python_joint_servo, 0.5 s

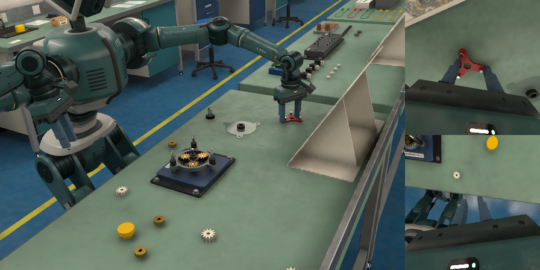R joints 126 95 -92 139 -71 102 28, 277 -328 200, 21 7 -98, 35 -94 0, 24. L joints 96 38 -117 52 -72 75 -22, 594 379 14, 0 1 -100, -53 -85 -1, 54. Torso joints 355. Base. Camera 1059 -915 669, -48 74 -46, 85 52 -6
right.servo_j([2.199, 1.655, -1.609, 2.433, -1.246, 1.787, 0.483])
right.gripper.move(0.024)
left.servo_j([1.670, 0.669, -2.045, 0.903, -1.257, 1.305, -0.384])
left.gripper.move(0.054)
torso.move(0.355)
base.move(0.000, 0.000, 0.000)

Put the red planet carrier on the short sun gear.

right.servo_j([2.201, 1.653, -1.608, 2.432, -1.243, 1.789, 0.484])
left.servo_j([1.765, 0.672, -2.083, 0.921, -1.219, 1.363, -0.384])
left.gripper.move(0.049)
